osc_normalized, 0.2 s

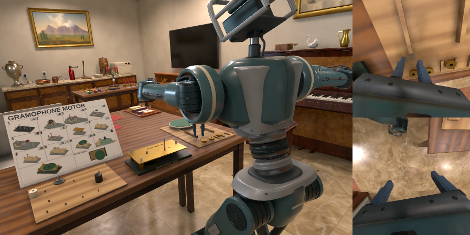R 268 -371 974, -1 0 -100, 94 34 -1, 101. L 424 -20 840, 0 0 -100, -34 -94 0, 30. Base. Camera -541 581 1272, 86 -42 -28, -46 -89 -6

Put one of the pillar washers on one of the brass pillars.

[0.000, 0.000, 0.000, 0.000, 0.000, 0.000, -0.84, 0.014, 0.000, -0.059, 0.000, 0.000, 0.000, 0.45, 0.000, 0.000, 0.000]
